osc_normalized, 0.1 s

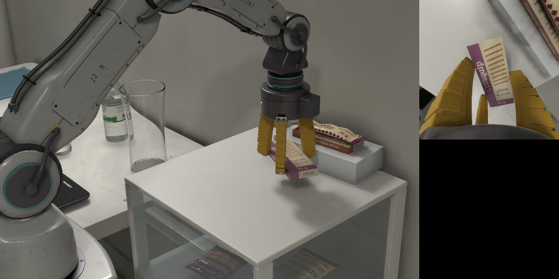R 550 -33 59, 0 0 -100, 92 -39 0, 73. Camera -206 -774 588, 56 72 -42, 78 -63 -4

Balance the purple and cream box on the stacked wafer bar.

[-0.001, -0.002, 0.035, 0.000, 0.000, 0.000, -0.36]
